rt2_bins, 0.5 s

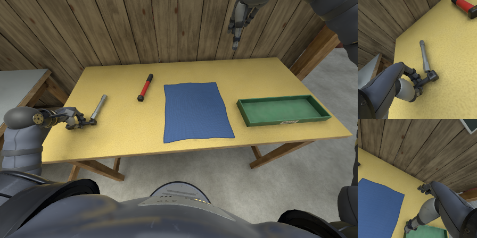R 600 -112 1125, 0 0 -100, 100 0 0, 96, tips 15 -12 123, 21 106 124, 4 106 125, -13 107 122, -28 104 102. L 370 503 818, -1 0 -100, -94 -35 1, 9, tips 15 -34 123, 23 -58 125, 7 -58 125, -10 -41 57, -21 -41 52. Base. Camera 121 9 1315, 56 7 -83, 13 -99 0

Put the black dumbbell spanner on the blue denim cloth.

0 128 128 128 128 128 128 0 128 128 128 128 128 128 128 128 128 128 128 128 128 128 128 152 82 166 128 128 125 255 128 127 128 128 128 128 128 129 128 128 126 127 128 128 128 128 128 128
